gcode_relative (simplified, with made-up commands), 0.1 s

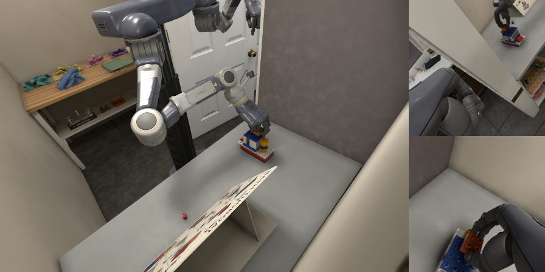R 480 -134 135, 6 18 -98, 96 -28 0, 25, tips 16 25 124, 23 65 125, 6 65 125, -10 42 56, -22 42 51. L 282 301 349, 1 0 -100, -77 64 0, 0, tips 21 -44 80, 17 -48 125, 6 -43 75, -10 -41 66, -23 -38 59. Base. Camera 649 -700 651, -45 58 -67, 85 51 -13

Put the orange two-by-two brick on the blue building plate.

T1 G91 G1 X0.0 Y0.1 Z-1.8 A0.0 B0.0 C0.0 S10.5
